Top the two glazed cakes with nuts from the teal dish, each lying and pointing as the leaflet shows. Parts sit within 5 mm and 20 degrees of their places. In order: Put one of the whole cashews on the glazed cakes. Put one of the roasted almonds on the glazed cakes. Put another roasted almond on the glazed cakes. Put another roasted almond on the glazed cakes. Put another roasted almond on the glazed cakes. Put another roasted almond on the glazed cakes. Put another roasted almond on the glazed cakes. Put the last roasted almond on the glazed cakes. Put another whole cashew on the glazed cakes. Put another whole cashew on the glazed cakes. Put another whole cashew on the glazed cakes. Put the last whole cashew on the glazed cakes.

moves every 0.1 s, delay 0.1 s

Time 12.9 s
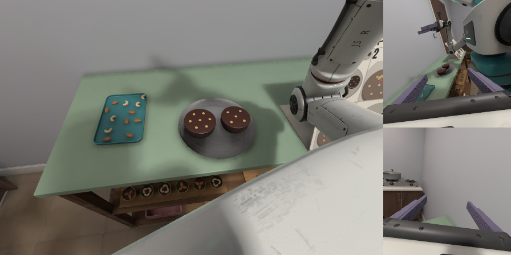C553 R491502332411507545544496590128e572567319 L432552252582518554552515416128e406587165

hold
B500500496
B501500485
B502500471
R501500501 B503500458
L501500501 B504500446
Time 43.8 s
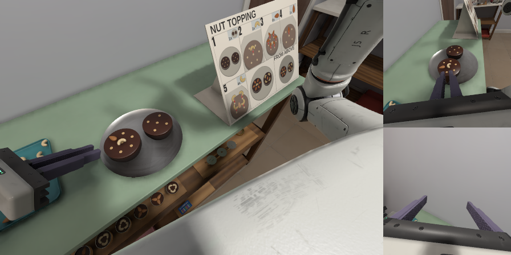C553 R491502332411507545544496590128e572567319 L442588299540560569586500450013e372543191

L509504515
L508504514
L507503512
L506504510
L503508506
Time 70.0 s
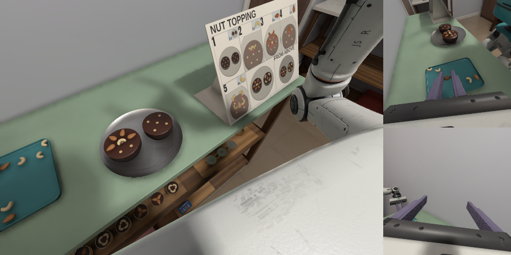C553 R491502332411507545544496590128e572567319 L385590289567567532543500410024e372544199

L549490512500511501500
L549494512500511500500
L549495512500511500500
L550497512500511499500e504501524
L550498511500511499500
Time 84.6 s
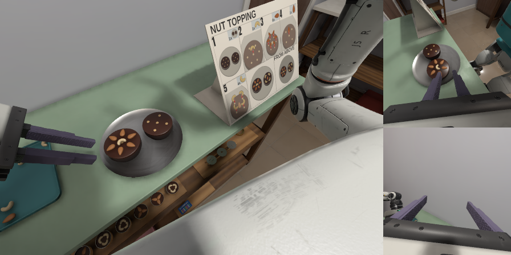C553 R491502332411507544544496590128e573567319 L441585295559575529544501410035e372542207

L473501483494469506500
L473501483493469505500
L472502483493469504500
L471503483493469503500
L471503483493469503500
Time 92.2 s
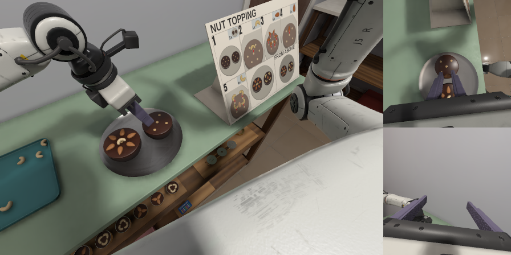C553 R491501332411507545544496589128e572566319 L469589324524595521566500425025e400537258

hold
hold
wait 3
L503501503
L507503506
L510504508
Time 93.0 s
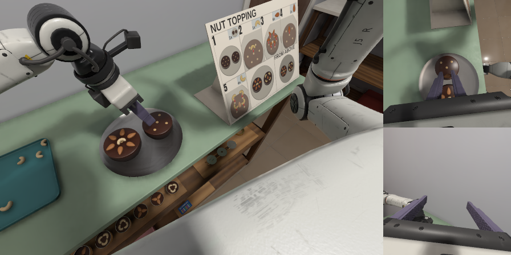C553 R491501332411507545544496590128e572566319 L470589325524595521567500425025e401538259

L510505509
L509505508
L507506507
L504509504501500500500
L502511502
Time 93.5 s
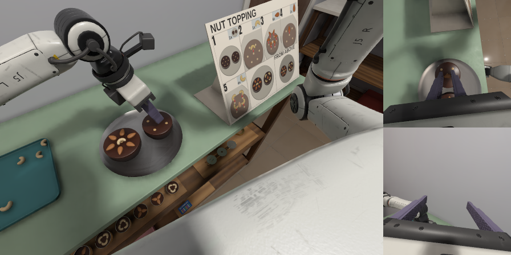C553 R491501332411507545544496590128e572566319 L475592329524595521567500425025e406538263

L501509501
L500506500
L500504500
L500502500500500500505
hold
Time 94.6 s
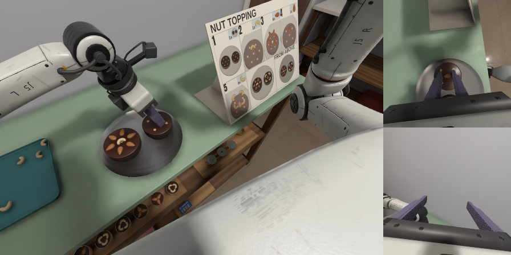C553 R491501332411507545544496590128e572566319 L475596330524595521566500425030e406541263

L483479494502501498500
L468479490503503496504
L457485488504504494500
L454491486505505493500
L452495485505506493500
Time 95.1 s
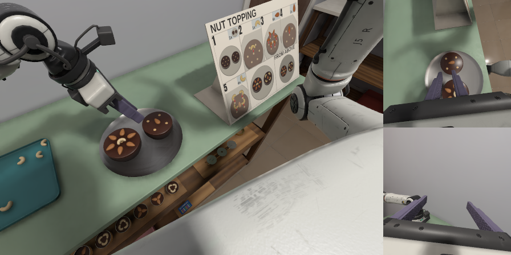C553 R491501332411507544544497590128e572566319 L460586325531592526563500422030e394539253

L451497485505505493500
L451500485504505493500
L452500485504505493500
L452501485505505492500
L451501485505506492500
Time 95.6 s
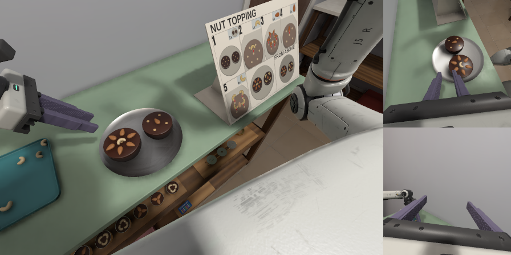C553 R491501332411507544544497590128e572566319 L433585316546583531555500416034e379545229

L451502486504505492500
L452503486504505492500
L452504485505505491500
L452505485505505491500e499503488
L453508486505505491500e500501498
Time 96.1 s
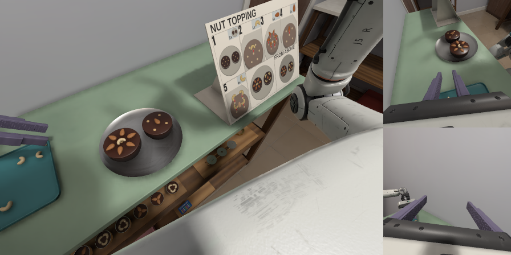C553 R491501332411507545544496590128e572566319 L405586308563571533547500411034e374549213

L457510487505505491500e502504507
L464512489503504493500
L472513492502503495500
L482514495501502498500
L489514497500501500500
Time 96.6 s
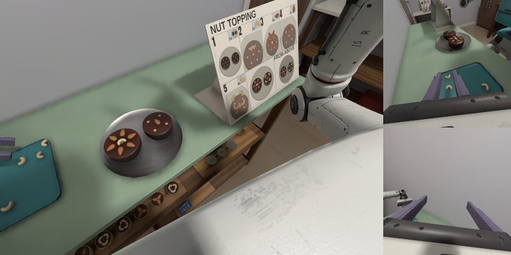C553 R491502332411507545544496590128e573567319 L384593302574558533540500408034e376551217

L494511498500501500500
L497507500
L499504500
L500502500
L500501500
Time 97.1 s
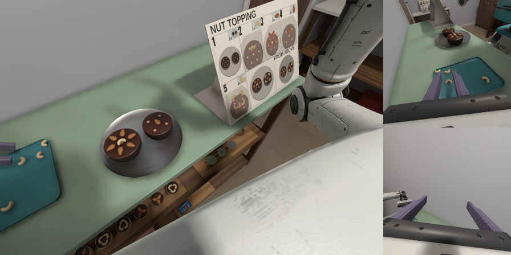C553 R491502332411507545544496590128e573567319 L382597301575558532539500408034e377552220

hold
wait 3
L500506500500499500500
L500512500
L499514500500499500500
L499514500
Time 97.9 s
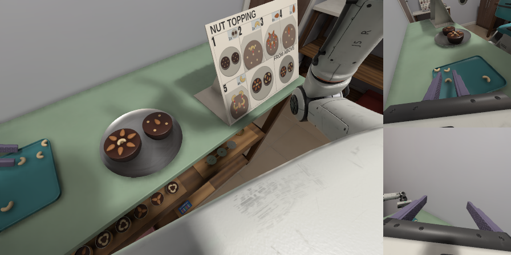C553 R491502332411507545544496590128e573567319 L382600301575558532540500408034e378553220

L500511500
L501507500
hold
L500500500
L499500500500500500497
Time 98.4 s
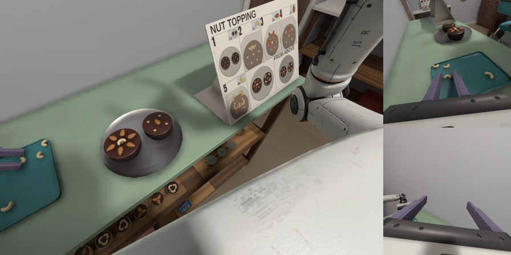C553 R491502332411507545544496590128e573567319 L382605301574558533540500408034e378555221

L500500500500500500496
hold
hold
hold
L500500500500500500497
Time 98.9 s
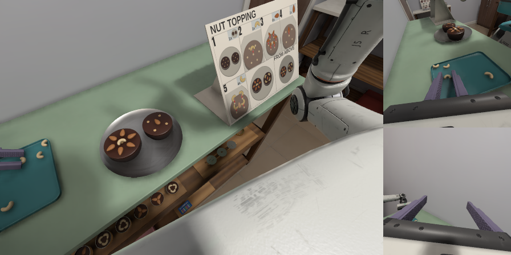C553 R491502332411507545544496590128e573567319 L382605301574558533540500408030e378555221

hold
L500500500500500500497
hold
L500500500500500500497
hold
hold
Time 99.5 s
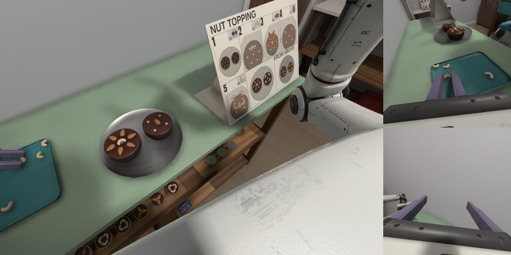C553 R491502332411507545544496590128e573567319 L382605301574558533540500408023e378555221

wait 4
L500492500
L502483501
L509474503500501500500
L519469506500503500500
L531473509499505500500
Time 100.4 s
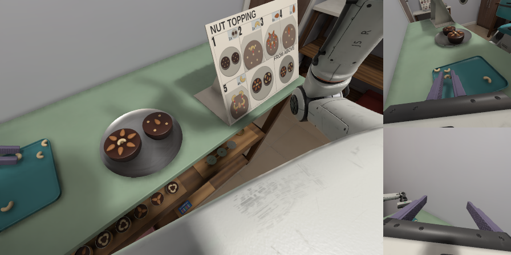C553 R491502332411507545544496590128e573567319 L384598302575558532540500408023e377553219

L540479512499506501500
L545486514500507501500
L547490514500507501500
L547493515500507500500
L547494514500507500500
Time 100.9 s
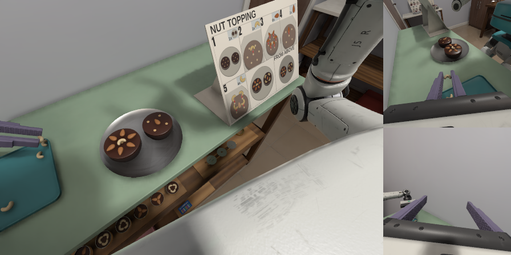C553 R491502332411507545544496590128e573567319 L406587308576560523529500404023e378552222

L547496514500506500500
L548497514500506499500
L548498515500506499500
L548499515501507499500
L548499514501507498500
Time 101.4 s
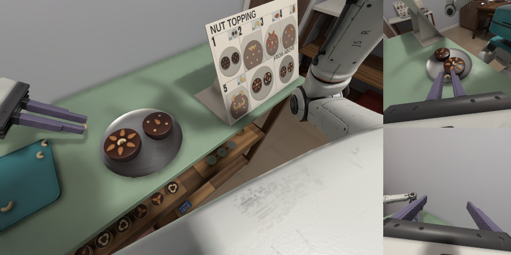C553 R491502332411507545544496589128e573567319 L433585317579560513516499401023e383554234

L547500514500506497500
L544501514500506498500e519500525
L541502513501505498500
L534502511501504499500
L527503508500503499500
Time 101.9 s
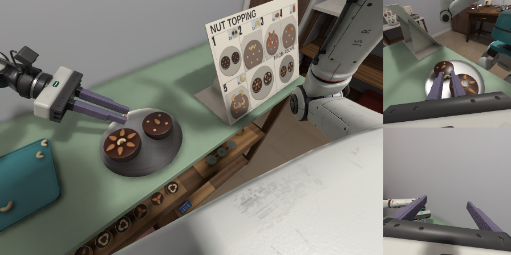C553 R491501332411507545545496589128e572567319 L456585324582557504505500400023e394555248

L519504506
L513505504500500500500
L508504503
L505504502
hold
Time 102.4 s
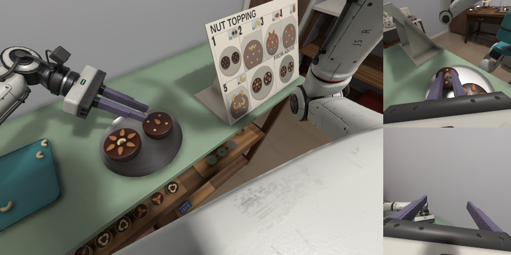C553 R491501332411507545544496589128e573567319 L468587327583556500501500400023e400556254

hold
L500500500
hold
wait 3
L505501500
L511502500
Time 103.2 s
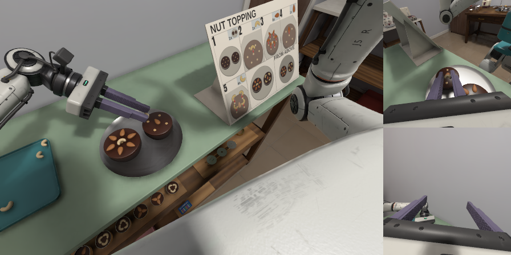C553 R491501332411507545544496590128e573567319 L469588328583556501501500400023e400556254

L516503500
L517503500
L518504500
L518504500
L515504500
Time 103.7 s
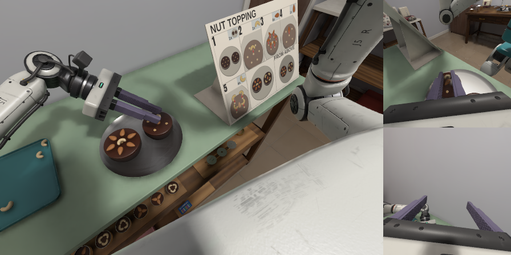C553 R491501332411507545544496590128e573567319 L477589328583556501501500400023e403558255

L511504500
L507508500
L503511500
L501510500
L500507500
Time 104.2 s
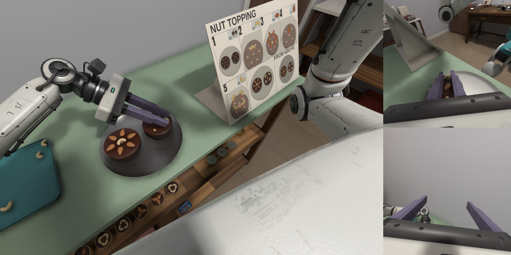C553 R491501332411507545544496590128e572567319 L483594328583556501501500400023e405560256

hold
L499502500500500500504
hold
hold
hold
hold
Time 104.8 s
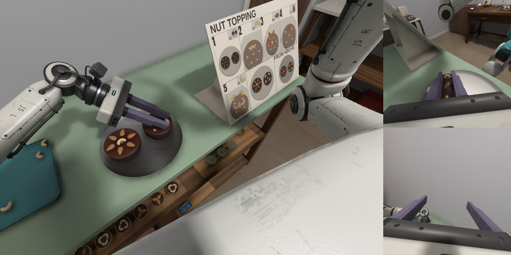C553 R491501332411507545544496590128e572567319 L483595328583556501501500400028e405561256

L500501500
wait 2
L499492500
L496483499
L482478496500497501500
L467480492500493502506
L455485490500490502500
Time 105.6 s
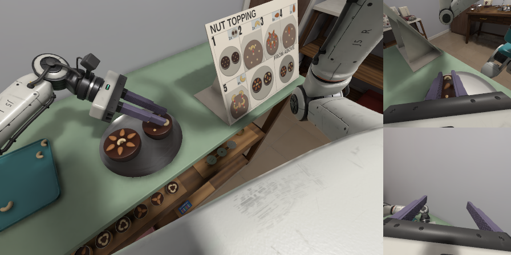C553 R491501332411507545544497590128e572567319 L479589327582557502503500400028e402558254

L449491488500488503500
L448496487499487503500
L448499488499487503500
L447501488499488503500
L447501487499488503500
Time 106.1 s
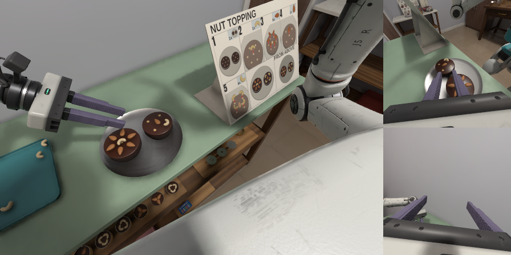C553 R491501332411507544544496590128e573567319 L452585321576562521526500404034e384555234

L447502488499487502500
L447503488499487501500
L447504488499487500500e489492465
L447505488499487500500e491491467
L448509488499488501500
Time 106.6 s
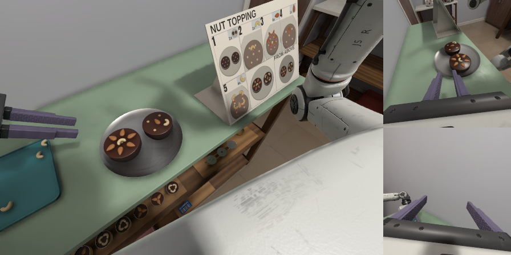C553 R491502332411507544544497590128e573567319 L422586314566564538550500413034e375552213

L451511489500488501500
L459512491500490500500
L468514493499492501500
L479515495499495501500
L487514497
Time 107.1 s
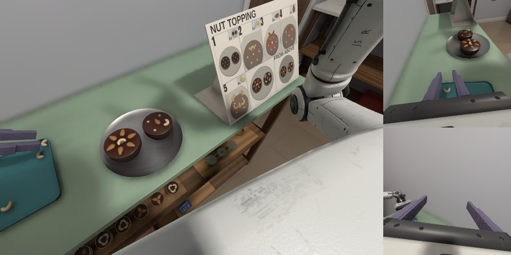C553 R491501332411507545544496590128e573567319 L397592308557565551567500425034e373550200

L494511499500499500500
L498507499
L499504499
hold
hold
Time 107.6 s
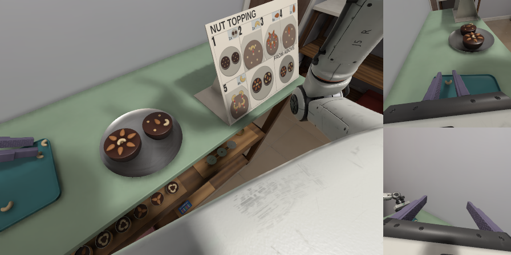C553 R491501332411507545544496590128e573567319 L393597307555565552568500427034e374551199

hold
hold
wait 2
L500506500
L500512500
L500515500
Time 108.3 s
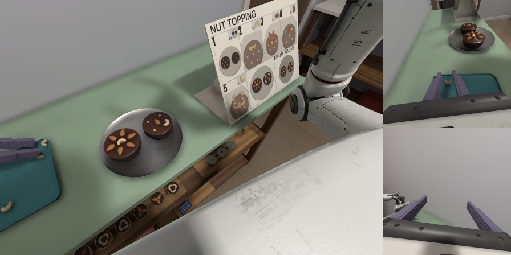C553 R491501332411507545544496590128e572567319 L393598307555565552568500427034e374552199

L500514500
L499511500
L499506500
L500503500
hold
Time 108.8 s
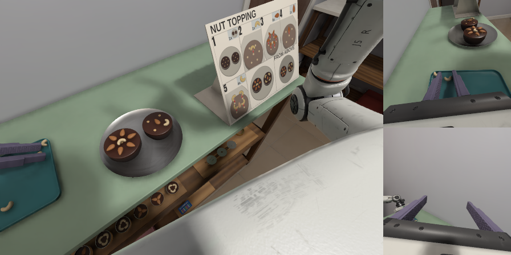C553 R491501332411507545544496590128e573567319 L393605307555565552568500427034e374554200

hold
L500500500500500500497
L500500500500500500496
hold
L500500500500500500497
hold
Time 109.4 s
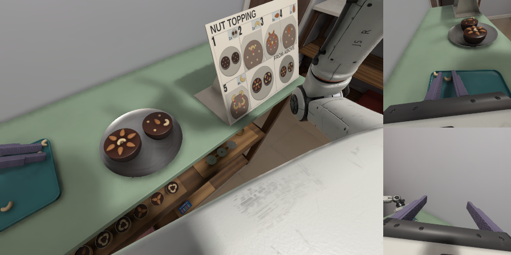C553 R491501332411507545544496590128e573567319 L393605307555565552568500427030e374554200

L500499500500500500497
hold
L500500500500500500497
hold
hold
hold
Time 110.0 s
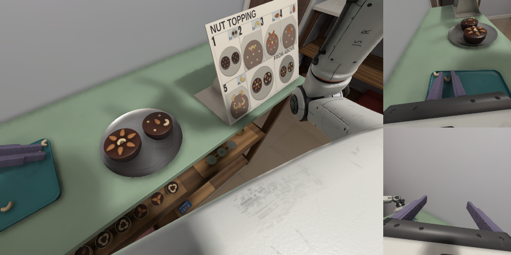C553 R491501332411507545544496590128e573567319 L393605307555565552568500427023e374554200

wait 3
L500492500
L502482500500499500500
L510472501500496500500
L520468502500492500500
L532472502499489501500
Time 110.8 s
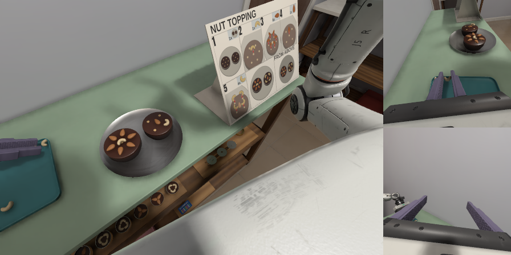C553 R491501332411507545544496590128e573567319 L396596307553565554572500430023e374551198

L542479503499487501500
L547486503499486500500
L549490503499485500500
L550494502500486499500
L550495503500486499500
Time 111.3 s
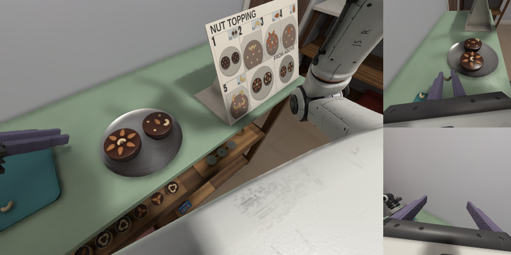C553 R491501332411507545544496590128e573567319 L418587309537568564586501449023e373546194

L549497503500486499500
L548498504501485500500e507517543
L548499503501485499500
L547498504501485499500
L546500503501486499500
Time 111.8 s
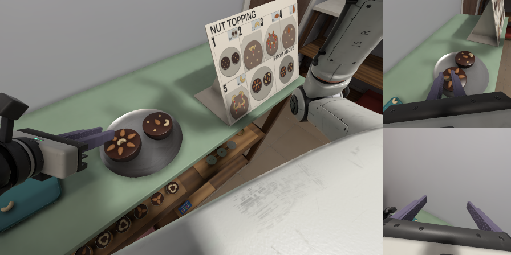C553 R491502332411507545545496589128e573567319 L448586310518566573597500476023e376555214

L544500503502487500500
L537501502502489500500
L530503501501492500500e535510539
L522505501500495500500e523499528
L515505501500497500500e513493519
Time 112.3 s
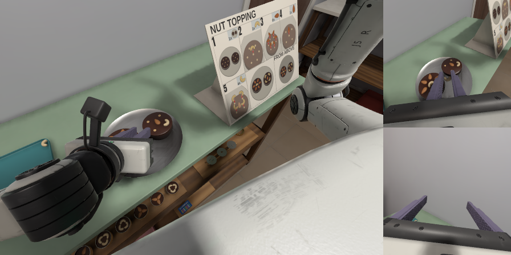C553 R491502332411507545545496589128e573567319 L469586311503564576600500497023e396566244

L509505500e505491511
L505504500e501492506
L503503500e499492504
Le498492503
hold
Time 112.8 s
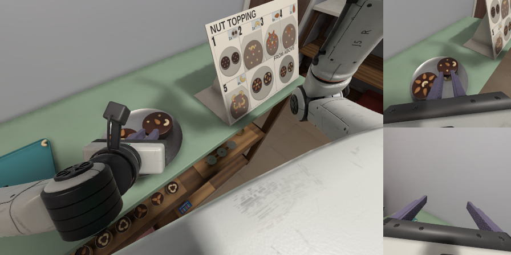C553 R491501332411507545544496590128e573567319 L473588312501564577600500499023e400562251

hold
hold
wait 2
L500501505
L500502511
L500503514
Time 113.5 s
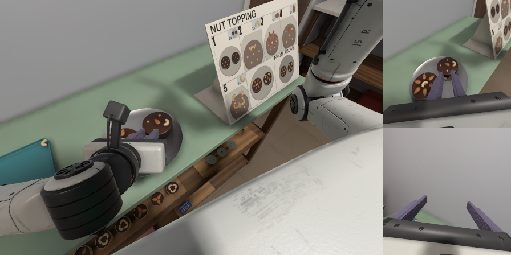C553 R491501332411507545544496590128e573567319 L473588313501564577600500498023e400561251

L500503516
L500503517
L500503516
L501504514
L500505511
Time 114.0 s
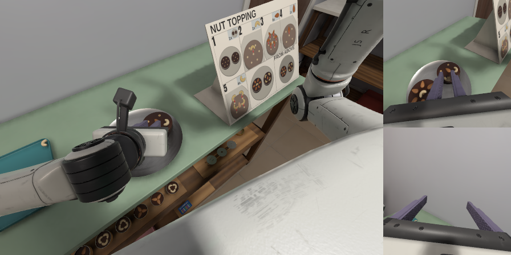C553 R491501332411507545544496590128e573567319 L473590321501565576600500498023e401561252

L500508506
L500511502
L500509500
L500506500
L500504500
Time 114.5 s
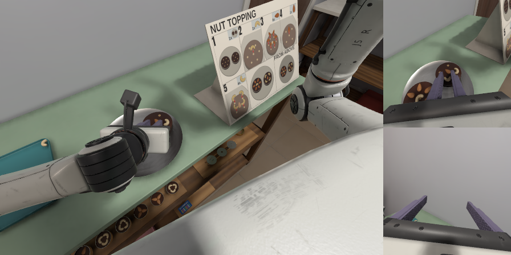C553 R491501332411507545544496590128e573567319 L473594324501564577600500498023e401562251

L500503500500500500504
hold
hold
hold
hold
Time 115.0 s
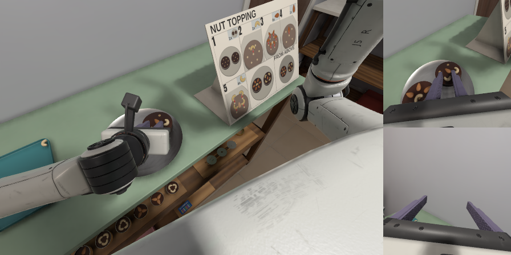C553 R491501332411507545544496590128e573567319 L473595325501564577600500498027e401563251

hold
L499492500
L497483498499502500500
L487479492498508500500e476480487
L475481485497515501506
L469487480496522501500
